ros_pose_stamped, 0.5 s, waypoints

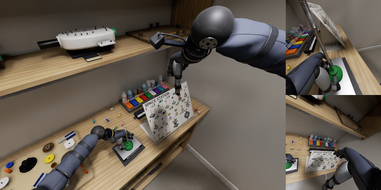R 493 -129 527, 0 0 -100, 100 0 0, 96, tips 15 -12 123, 21 106 124, 4 106 125, -13 107 122, -28 104 102. L 496 76 56, -27 -32 -91, -74 67 -1, 22, tips 18 -21 107, 17 -71 108, 6 -44 67, -10 -41 59, -22 -40 53. Base. Head -2 41. Camera 135 -3 775, 76 -3 -65, -3 -100 0
right_pose: {position: {x: 0.4927, y: -0.1291, z: 0.5275}, orientation: {x: -0.707, y: -0.707, z: 0.000, w: 0.000}}
right_gripper: {position: 0.0960}
right_thumb: {thumb_x: 0.0149, thumb_y: -0.0120, thumb_z: 0.1231}
right_index: {index_x: 0.0211, index_y: 0.1056, index_z: 0.1242}
right_middle: {middle_x: 0.0039, middle_y: 0.1063, middle_z: 0.1253}
right_ring: {ring_x: -0.0125, ring_y: 0.1067, ring_z: 0.1216}
right_little: {little_x: -0.0281, little_y: 0.1044, little_z: 0.1022}
left_pose: {position: {x: 0.4962, y: 0.0762, z: 0.0557}, orientation: {x: 0.396, y: -0.893, z: 0.094, w: 0.195}}
left_gripper: {position: 0.0220}
left_thumb: {thumb_x: 0.0176, thumb_y: -0.0207, thumb_z: 0.1069}
left_index: {index_x: 0.0169, index_y: -0.0714, index_z: 0.1084}
left_middle: {middle_x: 0.0062, middle_y: -0.0440, middle_z: 0.0671}
left_ring: {ring_x: -0.0097, ring_y: -0.0413, ring_z: 0.0589}
left_little: {little_x: -0.0218, little_y: -0.0402, little_z: 0.0533}
base: {forward: 0.0000, left: 0.0000, turn_left: 0.000}
head: {pan: -0.034, tilt: 0.710}

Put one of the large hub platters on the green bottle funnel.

right_pose: {position: {x: 0.4926, y: -0.1291, z: 0.5275}, orientation: {x: -0.707, y: -0.707, z: 0.000, w: 0.000}}
left_pose: {position: {x: 0.4964, y: 0.0760, z: 0.0636}, orientation: {x: 0.396, y: -0.893, z: 0.094, w: 0.195}}
left_gripper: {position: 0.0259}
left_thumb: {thumb_x: 0.0161, thumb_y: -0.0188, thumb_z: 0.1069}
left_index: {index_x: 0.0167, index_y: -0.0758, index_z: 0.1075}
left_middle: {middle_x: 0.0062, middle_y: -0.0433, middle_z: 0.0741}
left_ring: {ring_x: -0.0096, ring_y: -0.0394, ring_z: 0.0647}
left_little: {little_x: -0.0207, little_y: -0.0389, little_z: 0.0594}
base: {forward: 0.0002, left: 0.0000, turn_left: 0.000}
